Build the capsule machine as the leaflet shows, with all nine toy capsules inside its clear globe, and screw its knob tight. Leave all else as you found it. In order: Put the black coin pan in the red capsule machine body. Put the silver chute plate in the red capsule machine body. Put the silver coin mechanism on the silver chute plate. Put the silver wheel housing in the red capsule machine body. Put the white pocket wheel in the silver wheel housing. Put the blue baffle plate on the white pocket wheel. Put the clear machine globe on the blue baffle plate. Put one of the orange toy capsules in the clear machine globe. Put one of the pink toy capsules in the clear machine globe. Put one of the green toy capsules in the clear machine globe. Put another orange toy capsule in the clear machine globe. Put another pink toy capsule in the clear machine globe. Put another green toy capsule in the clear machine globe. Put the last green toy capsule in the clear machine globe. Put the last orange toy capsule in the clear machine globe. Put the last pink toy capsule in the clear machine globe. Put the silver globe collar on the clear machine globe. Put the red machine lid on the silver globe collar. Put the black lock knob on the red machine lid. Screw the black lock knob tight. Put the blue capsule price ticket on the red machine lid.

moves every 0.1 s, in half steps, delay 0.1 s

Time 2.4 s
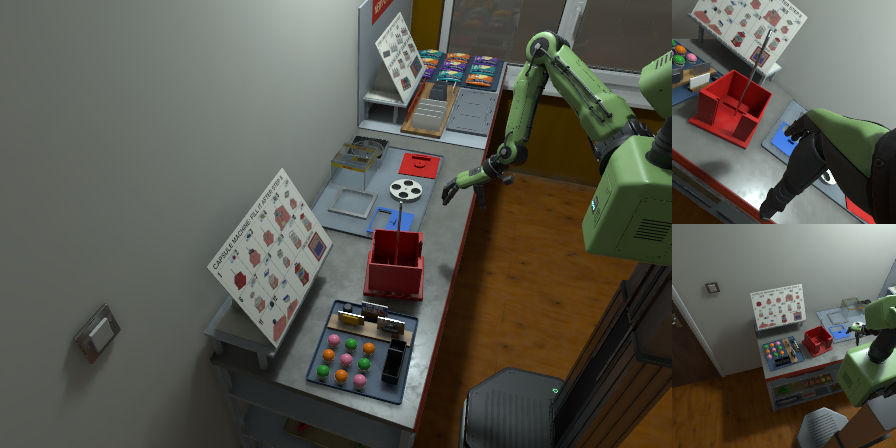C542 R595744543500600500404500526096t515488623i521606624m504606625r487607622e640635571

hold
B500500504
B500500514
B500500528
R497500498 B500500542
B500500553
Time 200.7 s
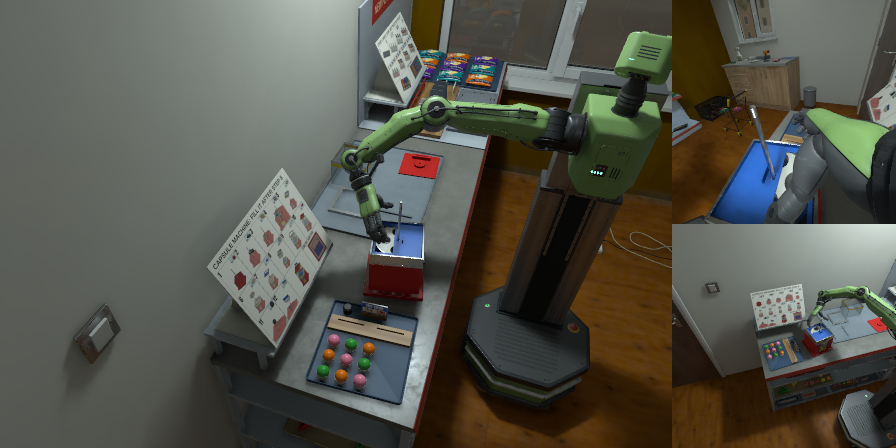C542 R535744520562577487481499402096t515464608i521629607m504624610r487622610e570682574

Ri500501500 B501500501
B503500504
B506500508
hold
B502500498
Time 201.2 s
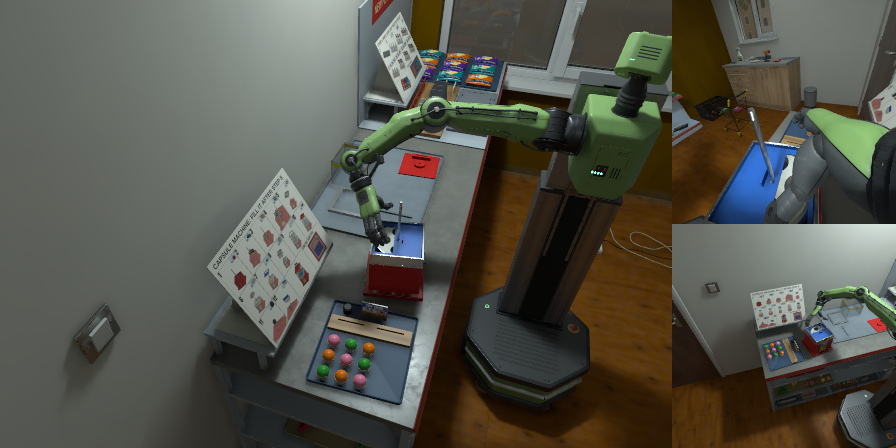C542 R535744516562577488482499402096t516464606i521630607m504630608r488631604e569682570

B500500484
B500500469
R499500506 B500500455
R498500503 B500500444
R499500502 B500500435
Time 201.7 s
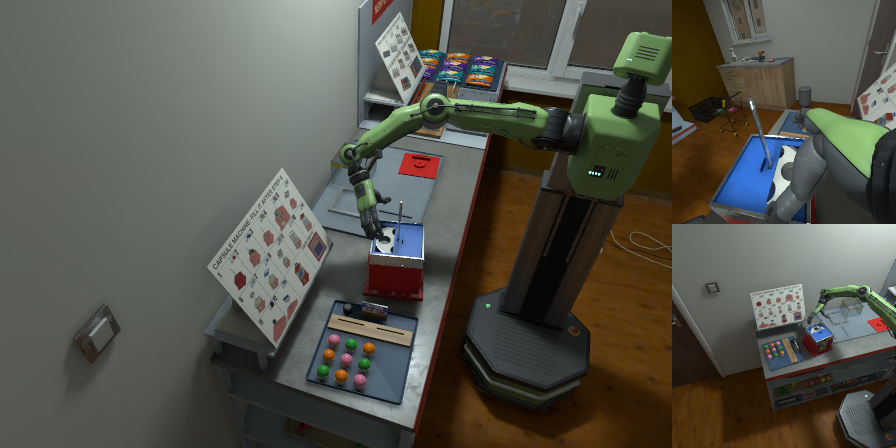C542 R532744532561577482473499404096t516464606i521630607m504630608r488631604e571682586

B500500428
R501498503 B500500424
B500500422
R500500500 B500500422
B500500425
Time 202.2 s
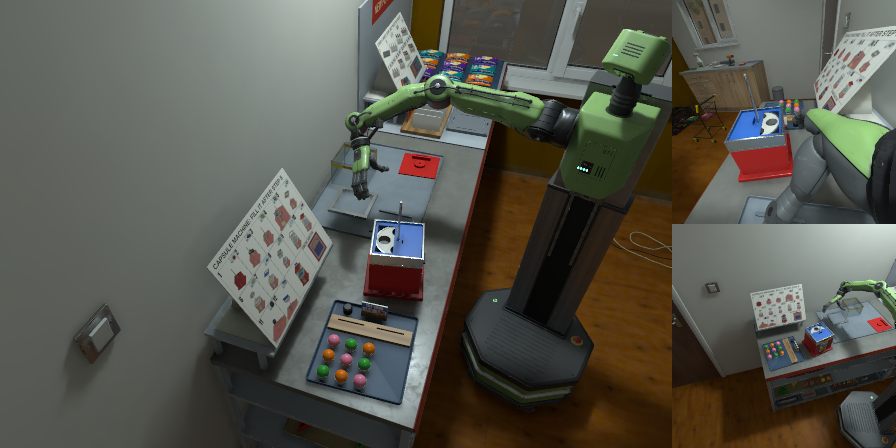C542 R530744577554577466448499414096t516464606i521630607m504630608r488631604e583682619

B500500432
B500500441
B500500451
R500500496 B500500463
B500500476
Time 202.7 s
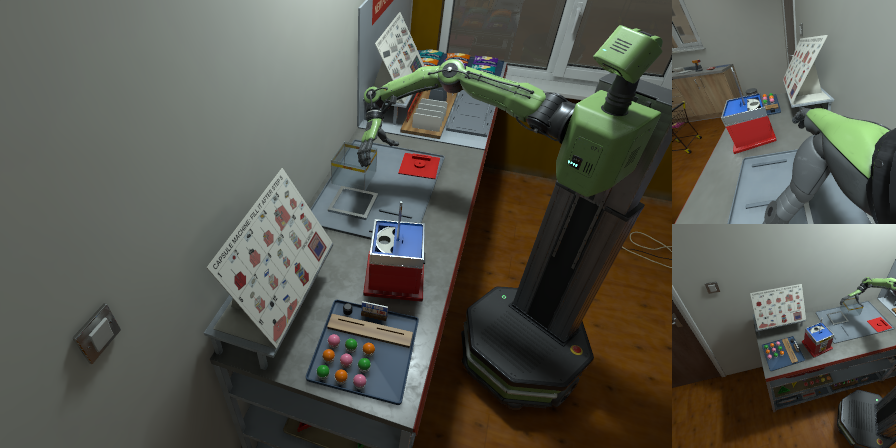C542 R539744614545577455431499428096t516464606i521630607m504630608r488631604e598682641

hold
R498498495
hold
hold
hold
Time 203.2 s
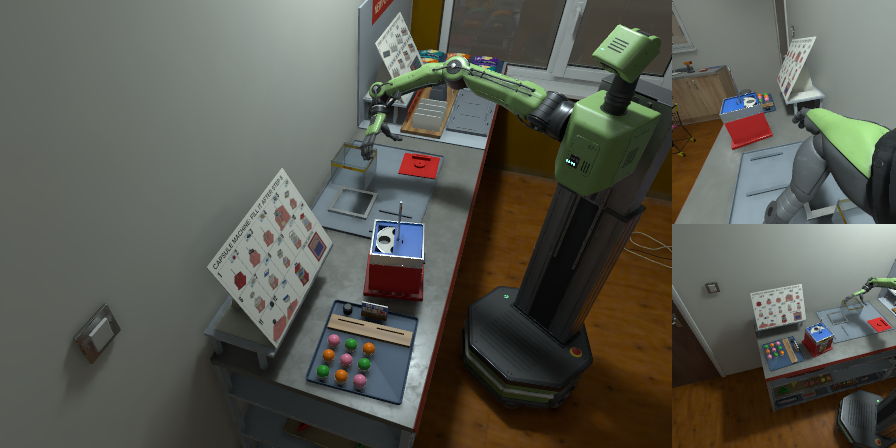C542 R540744617544577454429499430096t516464606i521630607m504630608r488631604e599682643

hold
R486490497498504508500t499507506i500491507m500492507r500492507
R470480492496508516500t499512510i500488510m500489510r500488510
R457470487494512522500i500488509m500489509r500488510
R448466487494514527500t500508505i500488508m500488508r500488509
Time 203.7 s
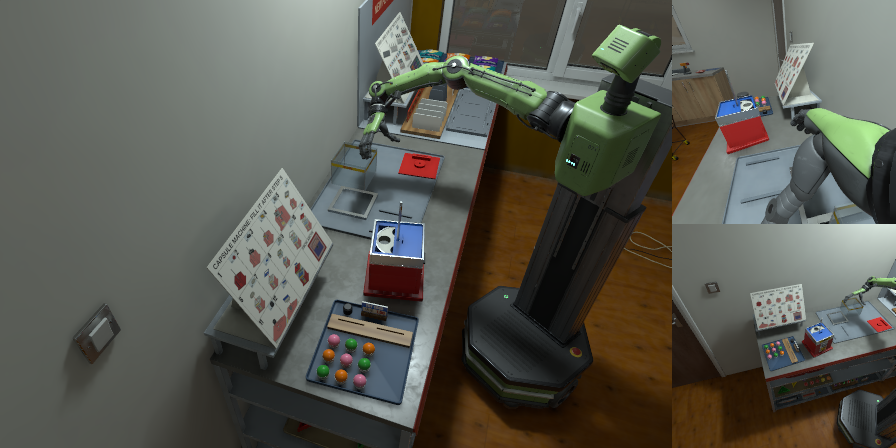C542 R536741616537579451427492432096t515472614i521621615m504621616r488622612e600682644

R443464487494516531500t501505503i500495503m500494503r500494504
R443464484494516531500t500504502i500496502m500495503r500494503
R444462482494518531500t500504502i500497502m500497502
R444462482494518531500t500505503
R445462483494518531500t500501501i500498502
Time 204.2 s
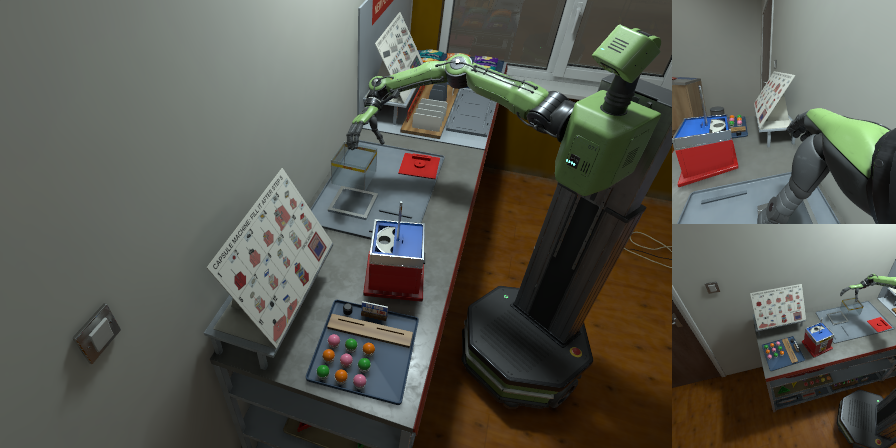C542 R520731612507582444423469444096t515481619i521612621m504611622r488611619e602682646

R447462484494520531500t500501501
R448464482495520529500
R451464482497520530500t500501501
R452464480498522529500
R453462481498524529500
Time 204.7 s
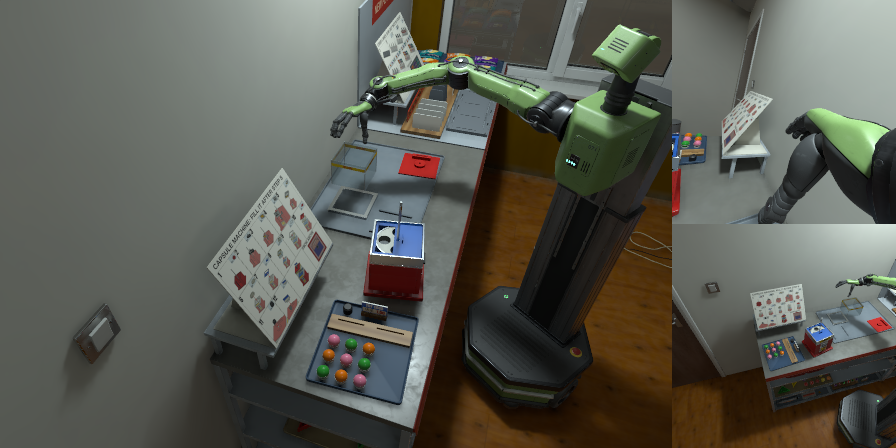C542 R505721608475578442426446459096t515483621i521610622m504611623r488611619e604685648

R456464480499524527500
R460462482500524528500t500501500
R464464482500526525500
R467462481501528523500
R474464481503530520500
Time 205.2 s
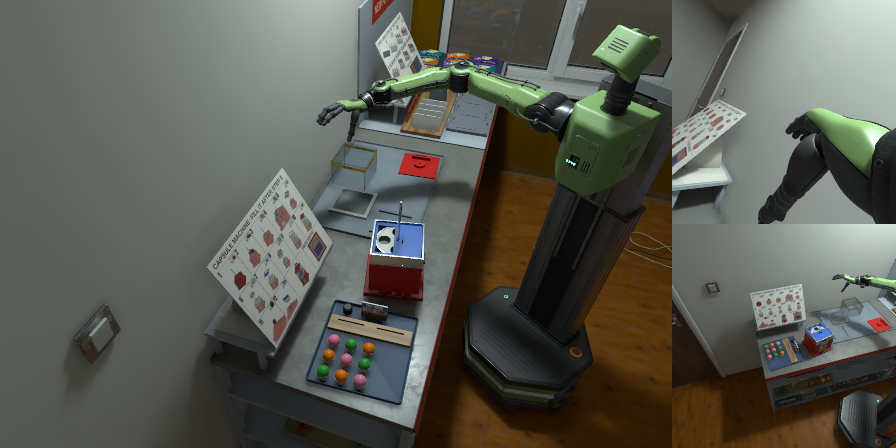C542 R493711603446568451434429475096t515484621i521610622m504611623r488611619e605690648

R479464484504532518500
R485466487503532515500
R491468492502534513500
R496470500501536507500
R502476508500536504500
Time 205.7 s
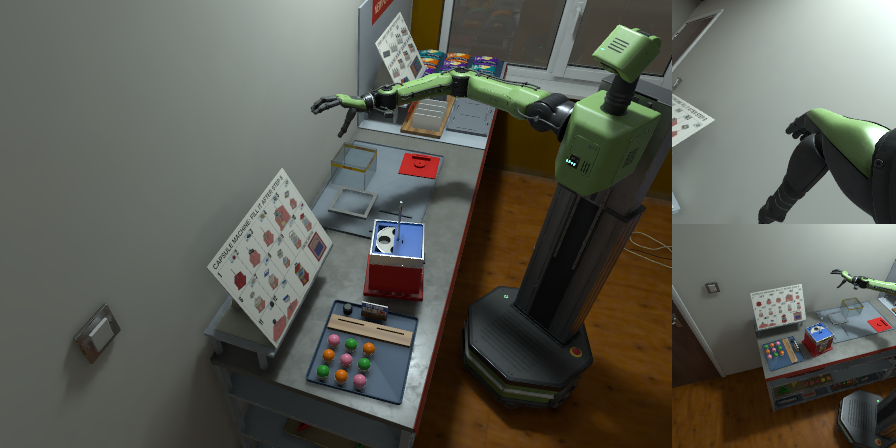C542 R488702601426560472439421492096t515484621i521610622m504611623r488611619e605694648

R505480516501536503500
R508486523499536502500
R510492531497536498500
R511498534495532497500
R508498523498520499500
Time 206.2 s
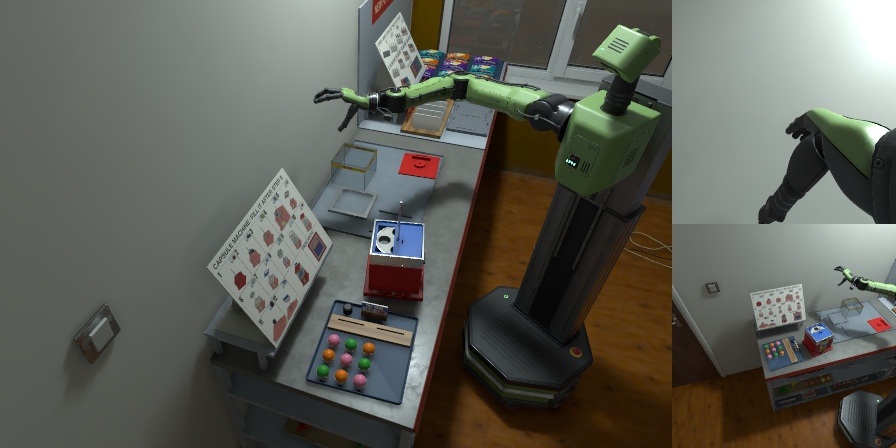C542 R490698607420560496440421513096t515484621i521610622m504611623r488611619e604696648

R502500508500508500500
R500500500500502500500
hold
hold
R506504517497514498500
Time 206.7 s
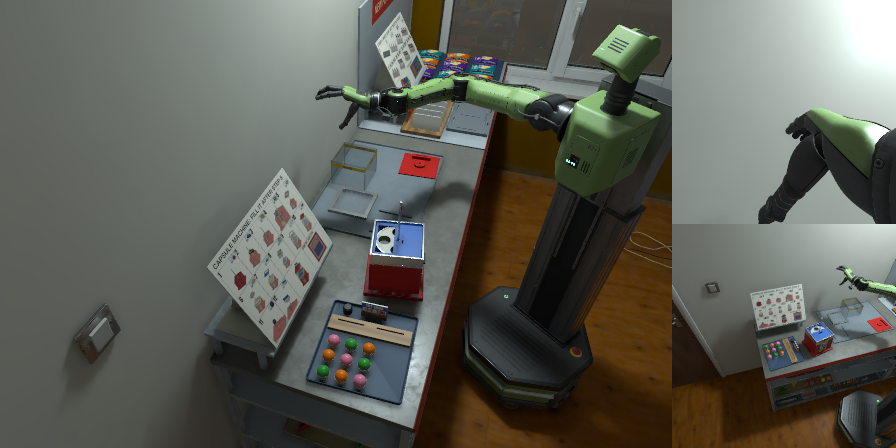C542 R490698609420560501441421517096t515484621i521610622m504611623r488611619e604697647

R510508535496528495500
R514512545494534494500
R516516546492534493500
R516520546491534491500
R517522544491534488500
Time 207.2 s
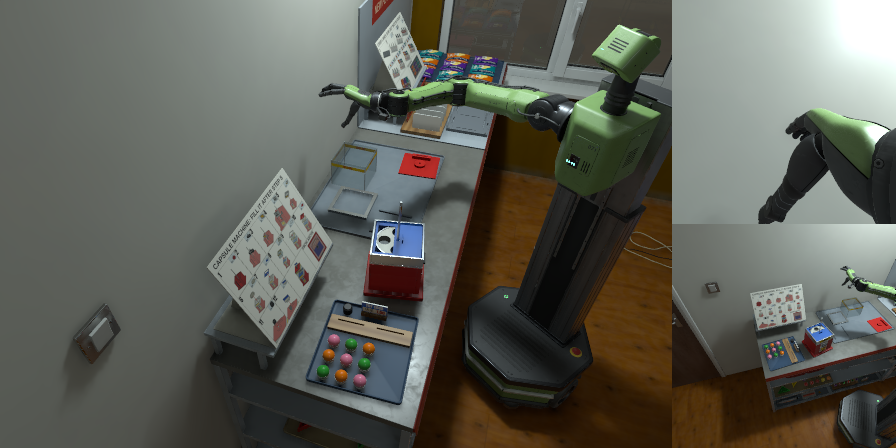C542 R493702620425564516444425536096t515484621i521610622m504611623r488611619e603703645

R518528542491532488500
R520530541489532487500
R521532540488530484500
R518534538489530482500
R516540537488528480500
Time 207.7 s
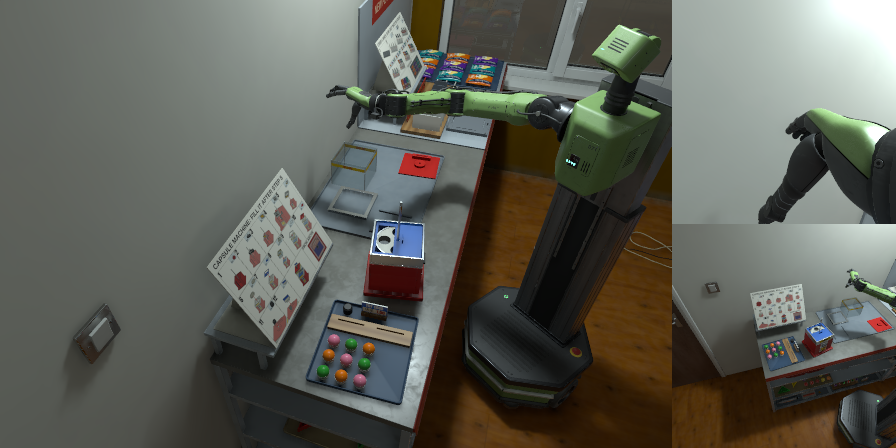C542 R498710631441575529449437558096t515484621i521610622m504611623r488611619e601711640

R515542534488526480500
R514546533487524479500
R514548533488524477500
R512552532486522476500
R511554529487520474500
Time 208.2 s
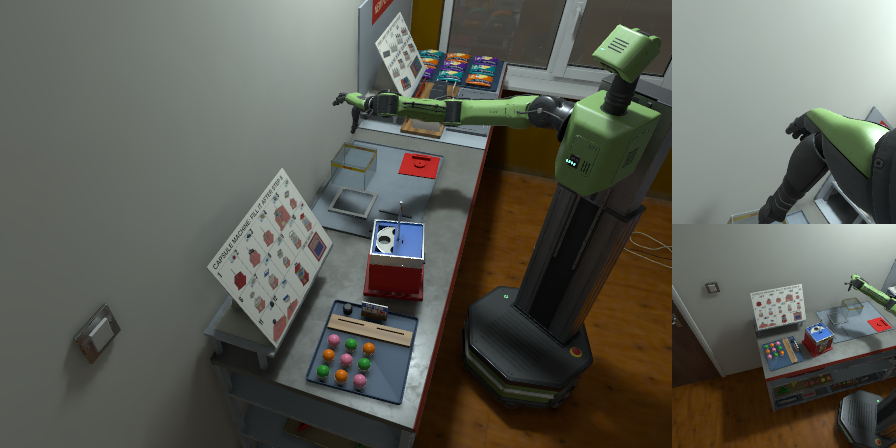C542 R503722640464588530453455576096t515484621i521610622m504611623r488611619e597717633

R509560528485518473500
R509564528485518473500
R512570527486516472500
R514576528486512472500
R514584528485510469500
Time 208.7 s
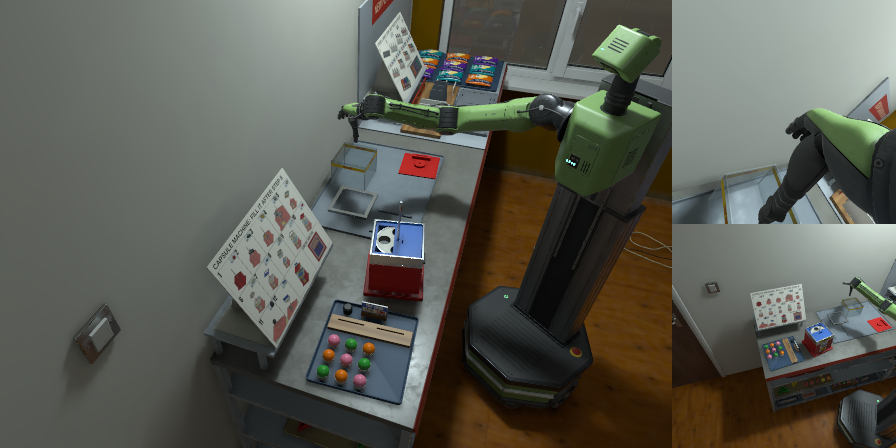C542 R506740647491597521458477588096t515484621i521610622m504611623r488611619e592719625

R514588528484506471500
R510584526486502476500
R510574524489498482500
R506558522492496486500
R505544516493494492500
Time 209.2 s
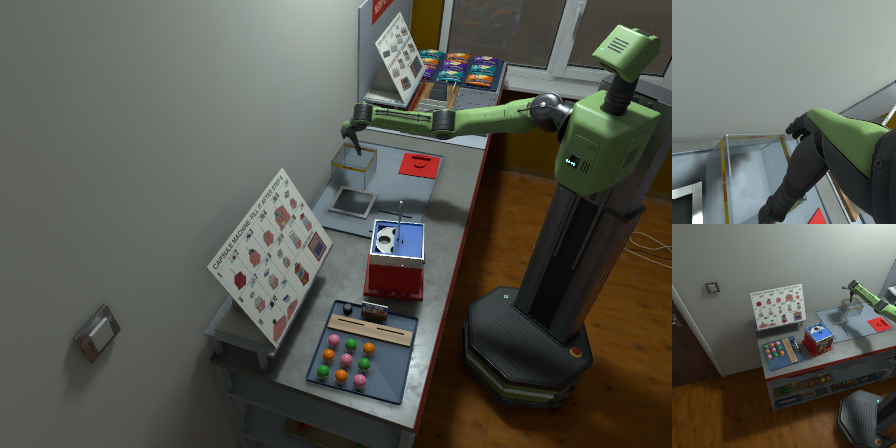C542 R510761653514599509457498590096t515484621i521610622m504611623r488611619e588718618

R501524510
R501508503
hold
R500498500500500500500
hold
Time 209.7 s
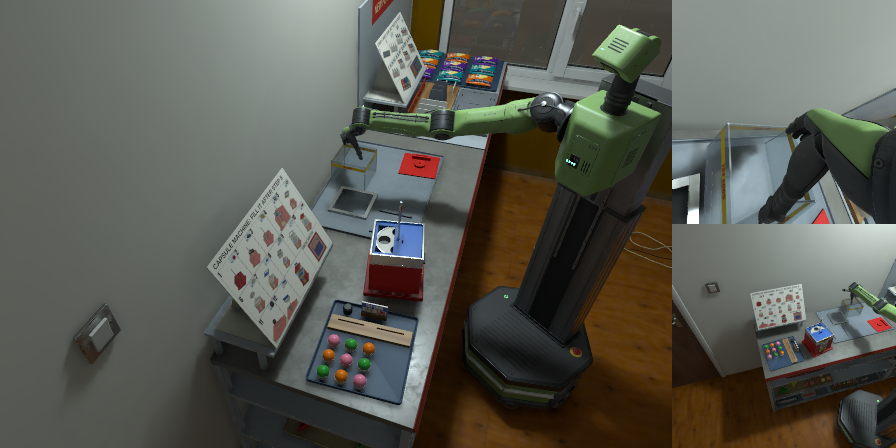C542 R510766655517598507456501590096t515484621i521610622m504611623r488611619e587717617

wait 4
R502500501
hold
hold
hold
R505514491500502500500
R507530483502504501500
R507542483
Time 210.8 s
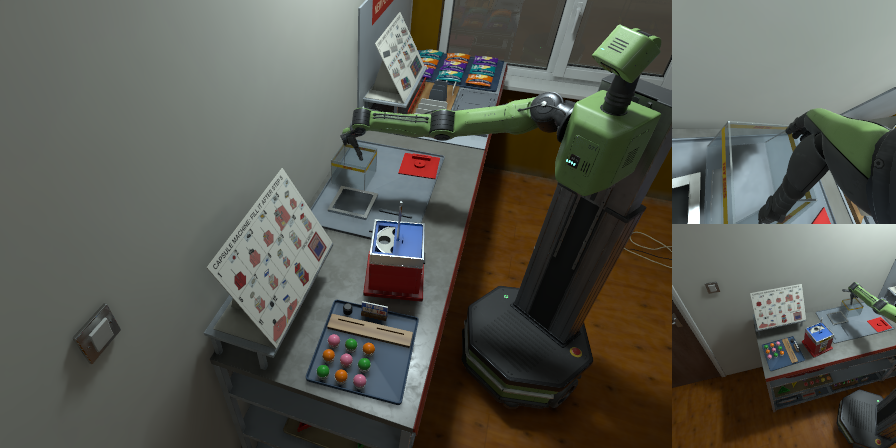C542 R511769654517598507457501590096t515484621i521610622m504611623r488611619e588719617

R505544491499502502500
R504540497
R500530500t500496498i500504498m500504498r499504498
R500516500t500490495i500512492m500512492r500508494
Rt502483489i500519486m500516488r500518487
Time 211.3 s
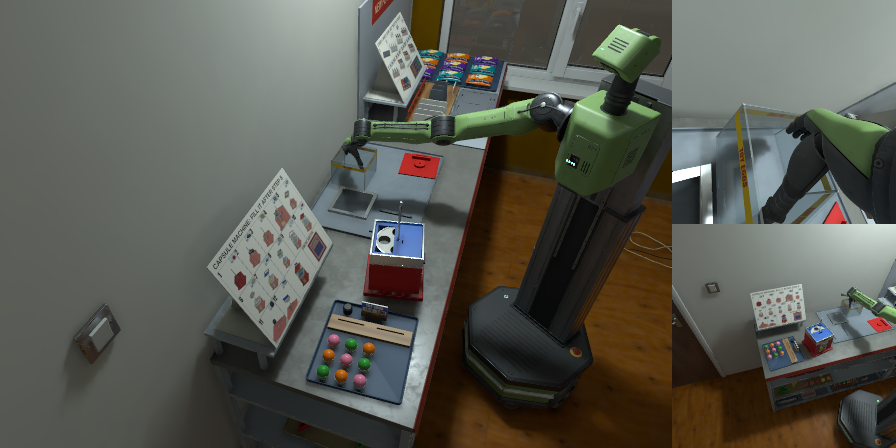C542 R512778653516599507458501591096t515480619i521615619m504616620r488615617e588721615

R500500500500500500500t501484488i500514488
Rt499490491i500508493m500509493r500510492
Rt499494493i500503497r499505495
Rt498493492i501504497r498505496
Rt499492492r498505496
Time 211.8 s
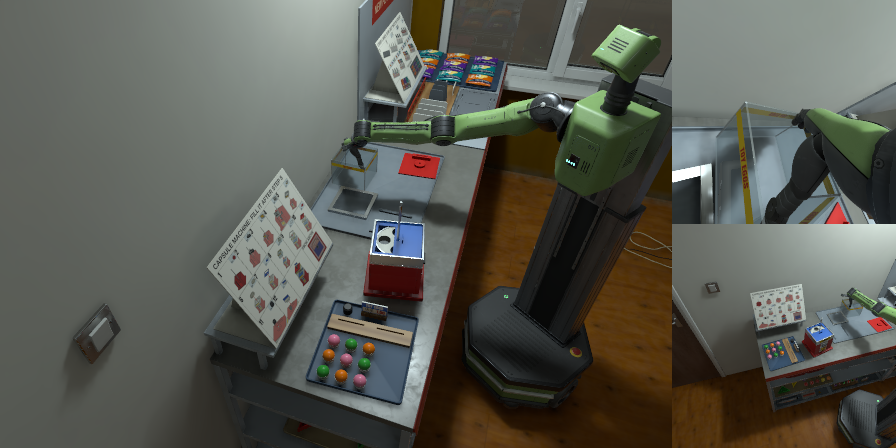C542 R512778653516599507458501591096t514469610i520627609m504630609r489628606e588722615

Rt500492491i502505496r497505496
Rt501491492r497506496
Rt501490491i503507495
Rt502489491r496506496
Rt503489491i504508495r496507496
R500496500t503488490r495507496
R500484500t502487489i505509494r495508495
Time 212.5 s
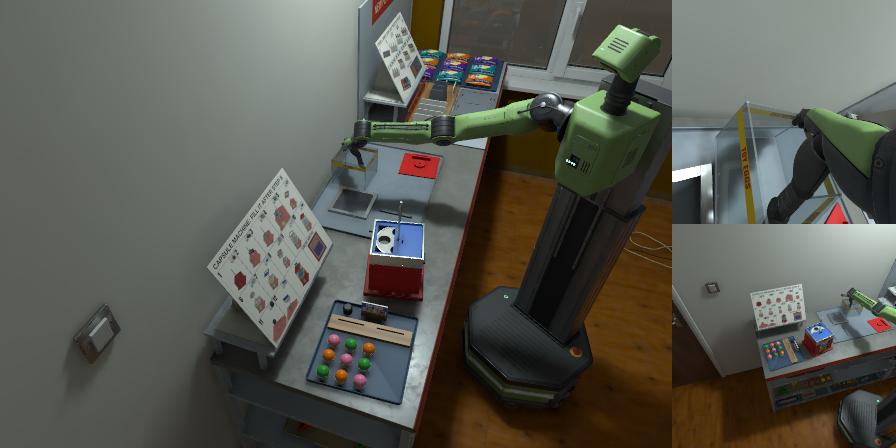C542 R512778653516599507458501591096t514468609i519627609m504631608r489629605e588722615

R499468497501500498500t502486488
R498460487503498499500t502485487i505510493r494508495
R497458473504494500500t502484486i506510493r494509494
R492452452506490501500t501483485i506510492r493509494
R491444435505486503500t501482484i506511492
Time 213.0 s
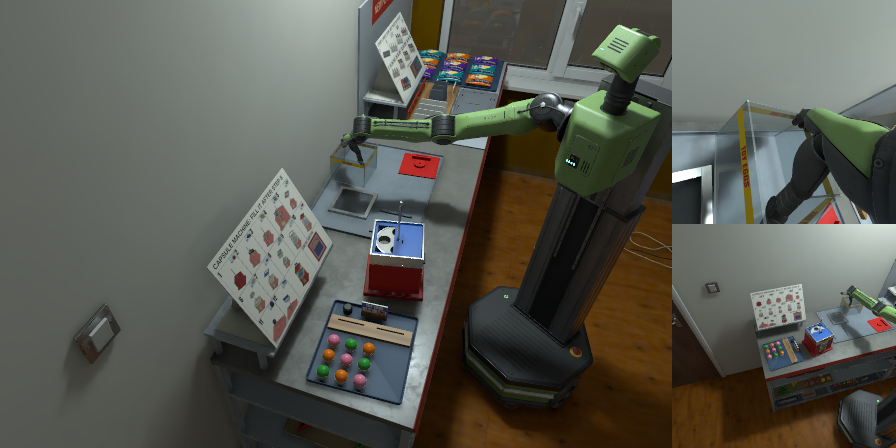C542 R511770649516598510455499589096t516469610i519627609m504631608r489629606e589722616

R489434425503480502500t501481483i507511491r492510493
R487428421502474501500t501481482i507512491
R487424421500472500500t501480481i507513490r491511492
R487424421499470502500t502480480i508513490
R487422424499468502500t502479479i508514489
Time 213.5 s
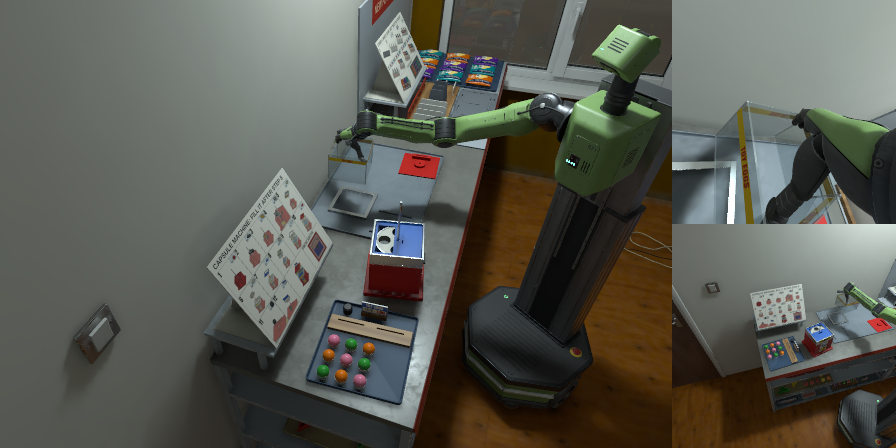C542 R507752630512598515438496578096t515468610i519627609m504631608r489628606e589723614

R489422425500466500500t502478478r490512491
R490424428498466499500t501478477i509515488
R489426430498466499500t501477476r489513490
R489426434500466500500t501477475i510515487
R488426436500464500500t503476475i510516487r488513490
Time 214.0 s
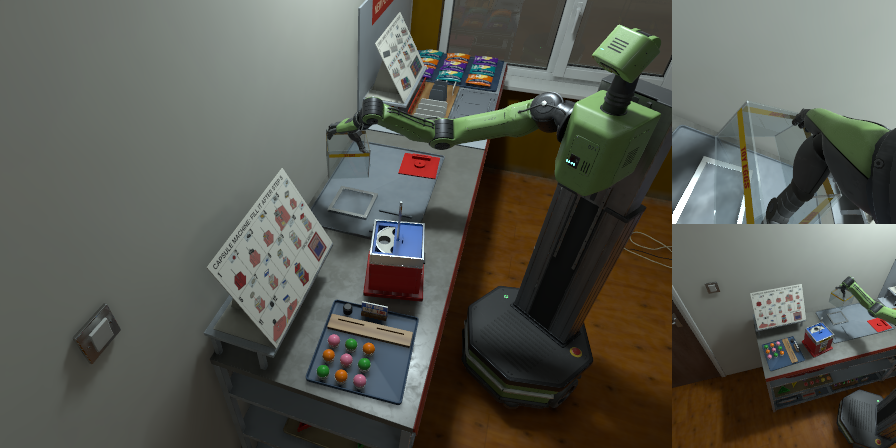C542 R504733611507598517417496555096t514468610i519627609m504631608r489629606e584720607

R487426438500464500500i510516486r488514489
R487426438500464500500t505476474i511517485
R488426436500464500500r487514488
R487424433499464502500i512518485
R487424433499464502500t505476474i512518484r486515488
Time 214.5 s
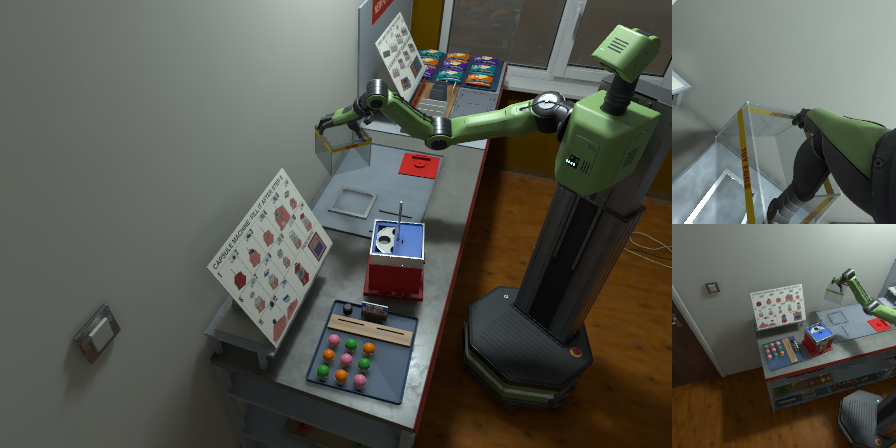C542 R501714595501598519403496525096t513469610i519627609m504631608r489629605e579711595

R489424434499466502500t506475474r486515488
R492430441500468500500t506475473i513518483r485515487
R494438446500472500500t506475473
R495450456499478502500t506475472i514519482r484515487
R496460466499484502500r484515486
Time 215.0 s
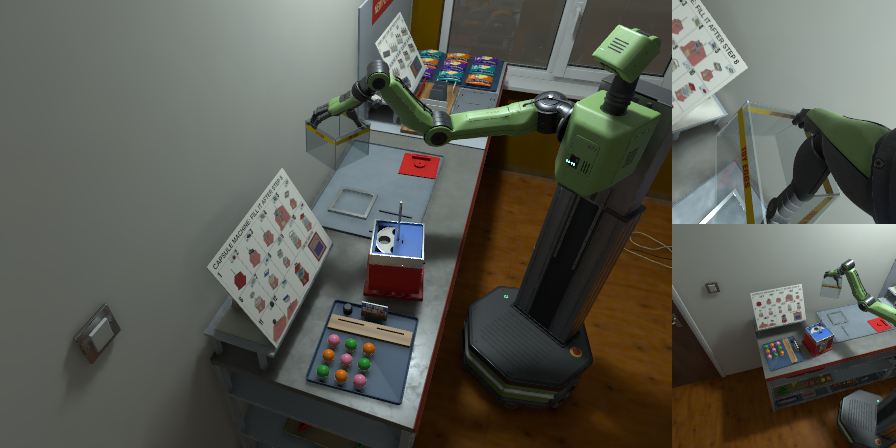C542 R498696579495598517400496496096t514469611i519628608m504631608r489629605e575699584

R499478481i514519482
R501490494500496500500i515519481r483516486
Rt507474472i515520481
Ri515520481r482516486
Rt507474471i516519481
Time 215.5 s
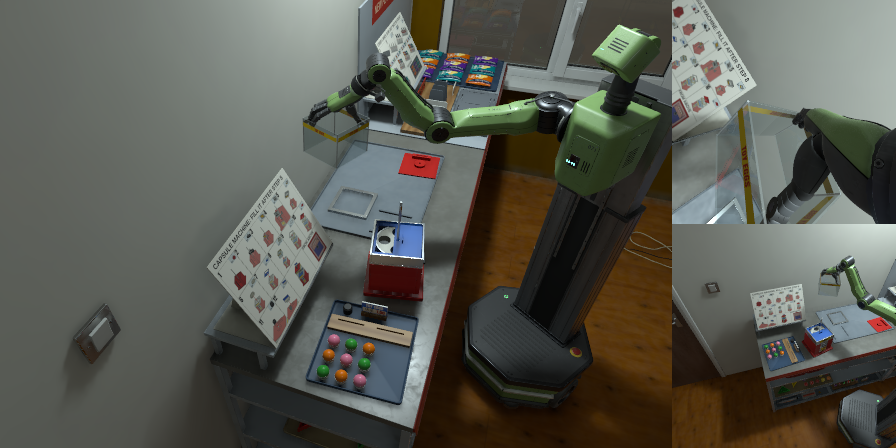C542 R497693576494598517401496490096t515470611i519629608m504631608r489630605e575696582

Rt506473470i516519481r481515486
hold
Ri517519481 B500500507
Rt506473469r480515485 B500500519
B500500534
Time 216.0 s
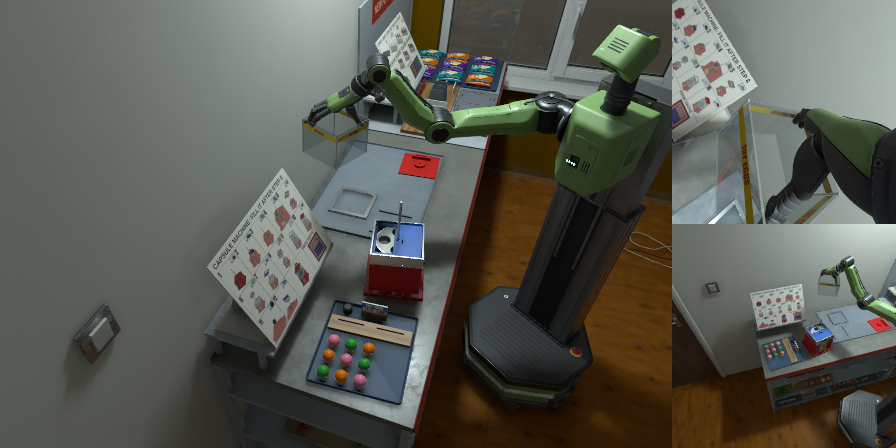C542 R497693572494598517401496488096t516471612i519630608m504631608r489631604e574696579

R501498494i518518480r479515485 B500500548
Rt506472468 B500500559
R503498495i519518480r478514486 B500500567
B500500573
R503498499 B500500577
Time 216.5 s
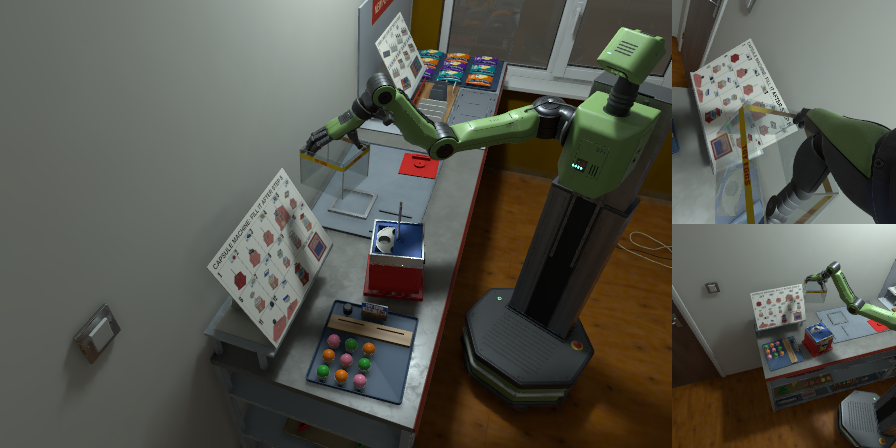C542 R499693528490598515406495467096t515471612i519629607m504631608r489631604e573696552

R503498499500500500500i520518480r477514485 B500500578
B500500576
Rt507472468r476514485 B500500571
Ri521518481 B500500564
Rt508472468r475514486 B500500554
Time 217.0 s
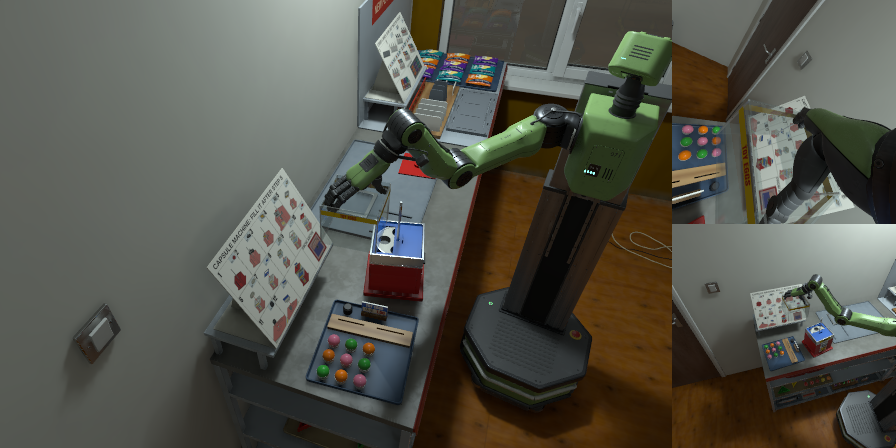C542 R514693476487598512418496444096t515471611i520629607m504631608r490631604e579696519

B500500543
Ri522518481 B500500530
R498496503r474513485 B500500515
R497496505t508472468r473513485 B496500504
Ri522518480 B486500499
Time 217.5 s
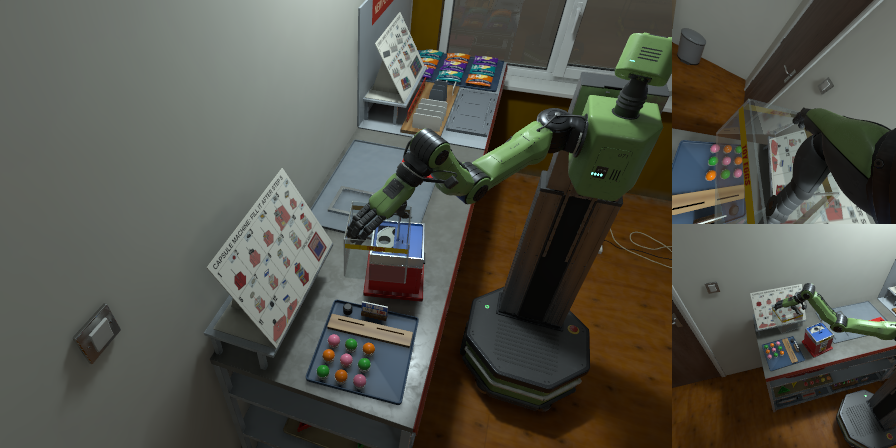C542 R523693459486598511423496436096t516471612i520629607m504631608r490631604e584696508

Ri523518480 B473500499
B459500500
B448500500
Ri523518480 B440500500
B437500500
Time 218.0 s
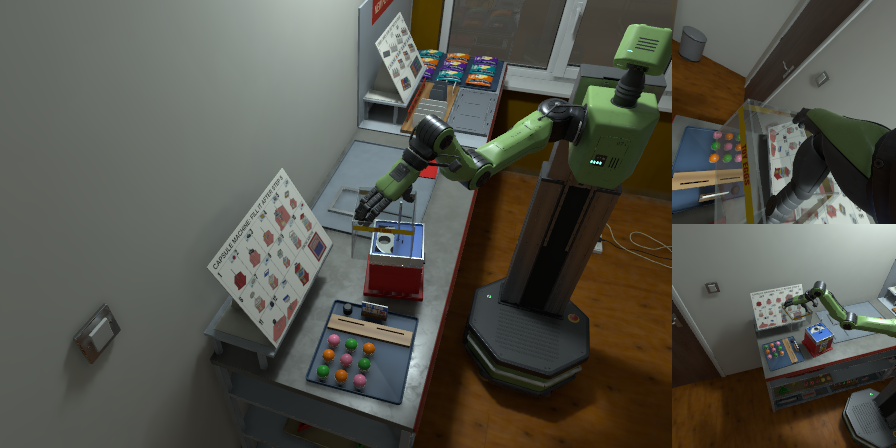C542 R530693480486598511423496436096t516471612i520629607m504631608r490631604e591696529

Rt508472468i523518480 B436500500
Ri524518480 B438500500
B444500500
Rr472514485 B453500500
B464500500
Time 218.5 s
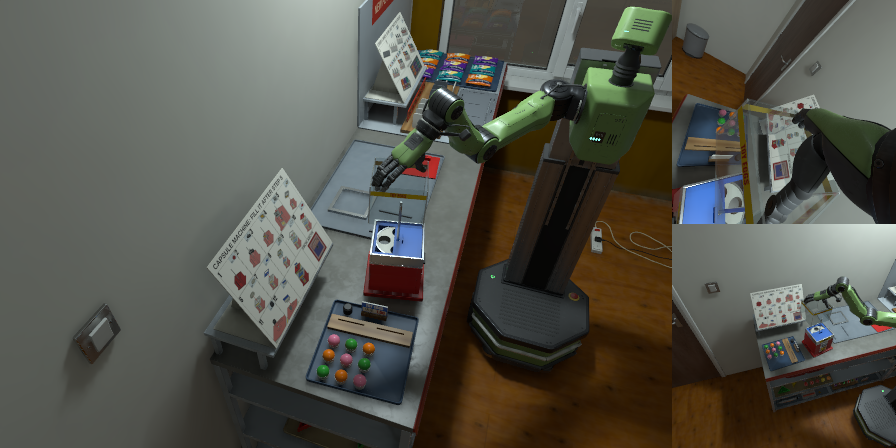C542 R541692510486598510423495436096t517471612i521630607m504631608r491631604e602696558

B477500500
Rr472514484
hold
hold
hold
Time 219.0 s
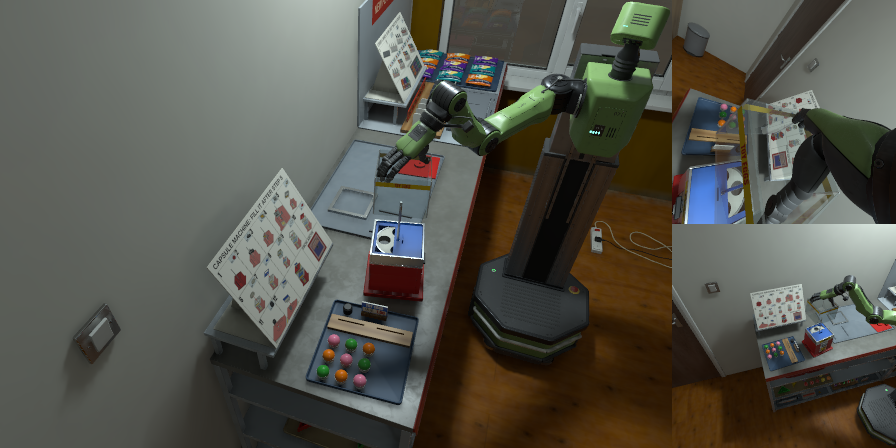C542 R543693514486598511423496436096t517471612i521630607m505631608r491631604e604696563

hold
R503496506
hold
Ri523518479
hold
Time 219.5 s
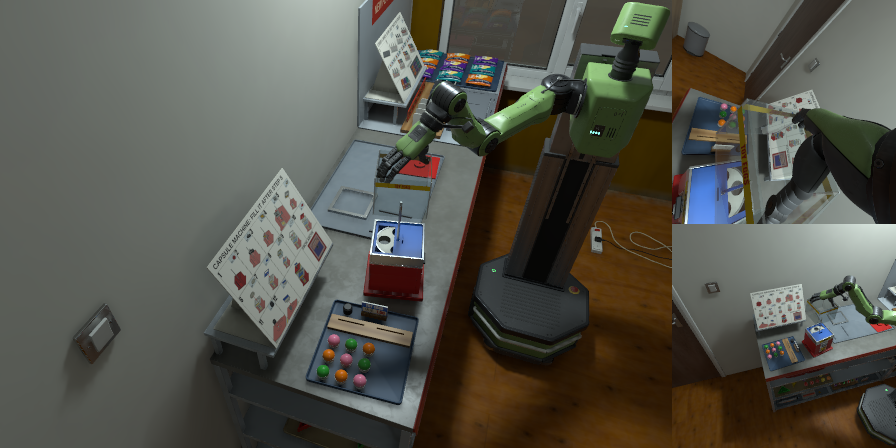C542 R543693514486598511423496436096t516471612i521630607m505631608r491631604e604696563

Rt507472468
R502498501
R502494501i522518479
R502484501e500484500
R502472501e500474500
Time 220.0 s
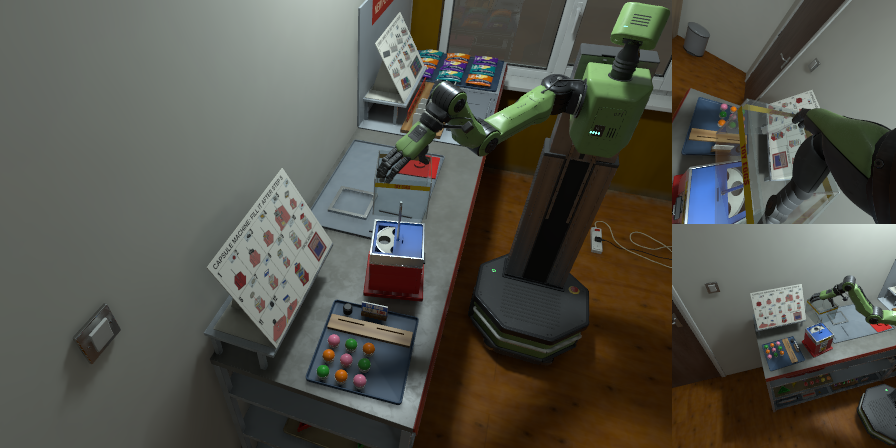C542 R543692514486598511423496436096t516471612i521630607m505631608r491631604e604695563

R502472501r472513484e500474500
Re499486502
Rt507472468
Ri522517479
hold
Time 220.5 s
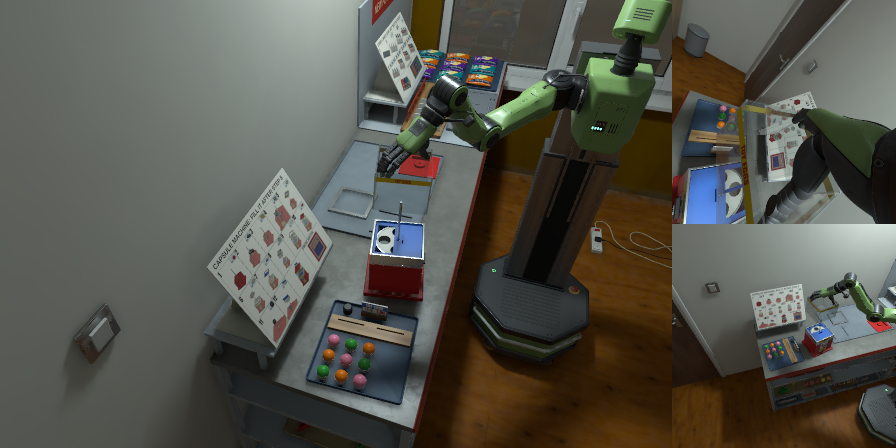C542 R543689514486598511423496436096t516471612i521630607m505631608r491631603e604692563

hold
Rt507472468
hold
Rr472513486
R502502501502500501500t507472468
R507512508504500500500
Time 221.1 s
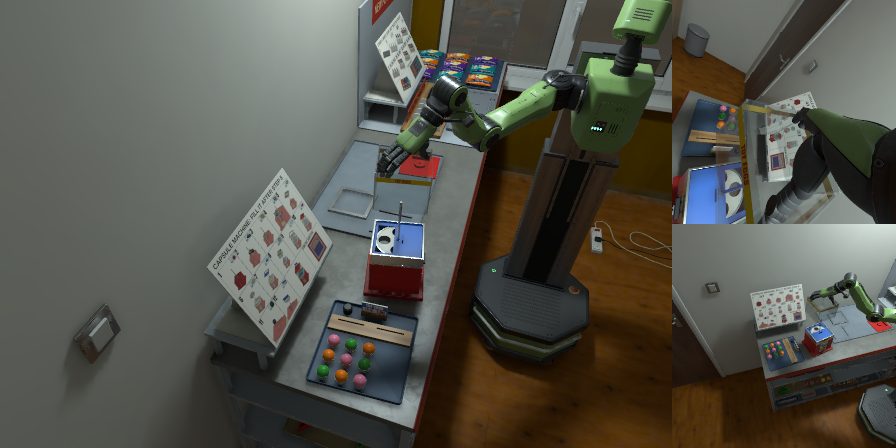C542 R543689514486598511423496436096t516471612i521629606m505631608r491631603e604692563

R509522517509500500500
R508528518511500501500t507472468i522518481
R506528517510500503500
R506522515508500502500r472513487
R505514512506502501500t507472468
